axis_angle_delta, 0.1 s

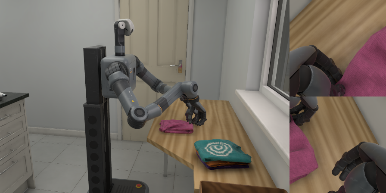R 518 -140 97, -22 -14 -96, 82 51 -27, 30, tips 17 23 123, 26 70 125, 6 71 125, -15 70 121. L 501 55 24, -29 3 -96, -95 12 29, 2, tips 18 -41 121, 25 -60 124, 6 -60 124, -13 -53 121. Base. Camera 420 -1523 614, -13 96 -26, 99 14 0

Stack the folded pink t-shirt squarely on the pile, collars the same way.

right position: 0.1 0.4 -0.1; rotation: 0.01 0.45 -0.89 1.1; gripper: 3.0; thumb: 0.0 0.0 0.0; index: 0.0 0.0 0.0; middle: 0.0 0.0 0.0; ring: 0.0 0.0 0.0
left position: 0.1 0.1 0.3; rotation: -0.15 -0.63 -0.76 3.9; gripper: 0.0; thumb: 0.4 -3.1 -1.7; index: -0.2 2.3 -1.0; middle: 0.0 1.3 -0.6; ring: 0.0 0.0 0.0
base: 0.0 0.0 0.0
